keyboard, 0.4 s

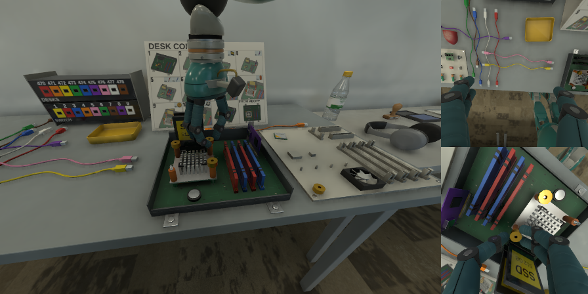R -23 160 290, 0 100 1, -71 1 -70, 17, tips 0 -18 145, 12 16 146, -12 17 147. L -425 -78 259, -1 100 0, 99 1 14, 126, tips 0 75 145, 12 -74 147, -12 -74 147. Base. Head -8 33. Camera 235, 0 54 84, 100 0 0

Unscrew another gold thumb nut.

R> d1 s2 e46 x5 thumb 0 3 0 index 0 -4 0 middle 0 -5 0
